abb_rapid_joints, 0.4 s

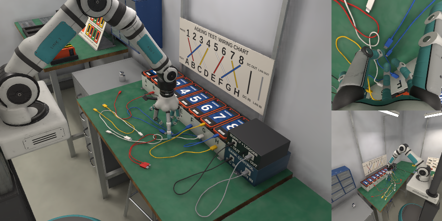R joints 3 44 102 1 34 6, 592 -22 64, 0 1 -100, 99 -16 0, 25, tips 0 -21 147, 111 -36 131, 12 16 147, -12 16 147, -113 -36 129. Torso joints 737. Base. Camera 38 -933 861, 42 71 -57, 85 -52 -1
MoveAbsJ [2.6,44.1,102.2,0.7,33.7,6.3], vmax, fine, tool0;
g_MoveTo 25.0;
Set_thumb [0.0,-20.9,146.6];
Set_index [111.2,-36.1,130.7];
Set_middle [11.8,16.5,146.5];
Set_ring [-12.0,16.4,146.5];
Set_little [-112.6,-36.3,129.2];
Set_torso [737.3];
Set_base [0.0,0.0,0.0];

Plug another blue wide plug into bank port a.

MoveAbsJ [2.2,44.4,102.2,0.3,33.5,6.0], vmax, fine, tool0;
g_MoveTo 25.8;
Set_thumb [0.0,-21.3,146.6];
Set_index [112.8,-36.5,129.1];
Set_middle [12.1,17.0,146.6];
Set_ring [-12.1,16.8,146.5];
Set_little [-112.9,-36.3,129.0];
Set_base [0.1,0.0,0.0];
